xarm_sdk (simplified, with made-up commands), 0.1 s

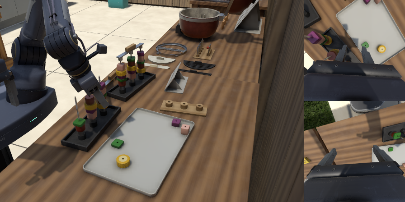R 422 -201 252, 0 0 -100, 0 100 0, 110. L 505 93 152, 24 34 -91, 81 -59 -1, 43. Base. Camera 1011 -494 627, -41 74 -54, 88 48 0
right.set_servo_cartesian([421.9, -201.1, 252.1, -180.0, -0.1, 180.0])
right.set_gripper_position(850)
left.set_servo_cartesian([505.4, 92.9, 151.8, -179.7, -24.6, 53.8])
left.set_gripper_position(335)
base.move(0.0, 0.0, 0.0)

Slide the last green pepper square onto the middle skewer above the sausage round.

right.set_servo_cartesian([421.7, -201.0, 252.1, -180.0, 0.0, 180.0])
left.set_servo_cartesian([537.0, 81.9, 118.7, -180.0, -25.1, 74.7])
base.move(-0.2, 0.0, 0.0)
